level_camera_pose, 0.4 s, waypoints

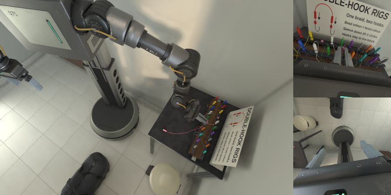R -532 500 355, 0 100 0, -97 0 25, 110. L 331 829 301, 80 34 -50, -53 -1 -85, 8. Base. Camera 1689, -2 87 49, 100 3 0
R367625339500600500403500525110 L583707325580534450447499415008 B500500500

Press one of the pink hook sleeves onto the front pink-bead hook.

L583710325580534450447499415005
